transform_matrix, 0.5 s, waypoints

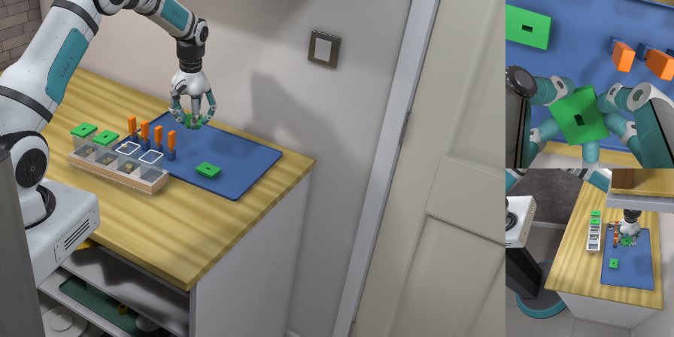R 691 -38 122, 1 -1 -100, 77 64 0, 45, tips 0 -36 146, 20 -4 144, 14 14 145, -20 29 145, -35 -11 147. Base. Camera -540 -639 894, 79 26 -56, 36 -93 8
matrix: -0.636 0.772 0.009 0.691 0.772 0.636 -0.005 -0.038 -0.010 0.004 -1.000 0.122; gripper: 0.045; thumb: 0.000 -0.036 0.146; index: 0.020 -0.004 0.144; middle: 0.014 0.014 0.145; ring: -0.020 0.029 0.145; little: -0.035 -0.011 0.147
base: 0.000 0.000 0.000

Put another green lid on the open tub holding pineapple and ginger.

matrix: -0.375 0.927 0.011 0.585 0.927 0.375 -0.008 0.021 -0.011 0.007 -1.000 0.136; gripper: 0.030; thumb: 0.000 -0.027 0.142; index: 0.010 -0.007 0.140; middle: 0.003 0.011 0.141; ring: -0.014 0.016 0.140; little: -0.019 -0.006 0.140
